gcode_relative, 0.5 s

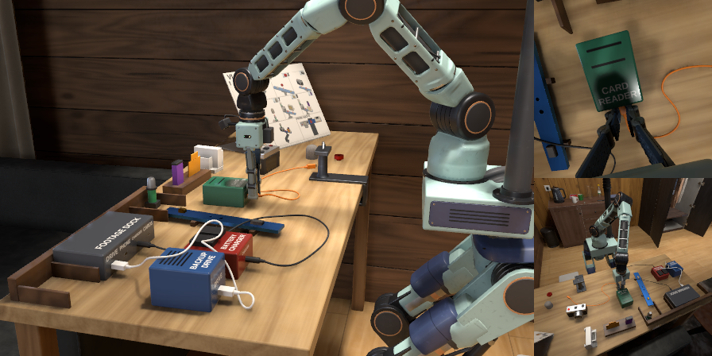R 516 9 38, -1 -1 -100, 1 -100 1, 13. Base. Camera 143 1332 506, 24 -92 -30, -97 -25 -1

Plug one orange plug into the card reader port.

G91 G1 X2.3 Y0.7 Z-1.0 A0.2 B1.0 C0.5 S6.8
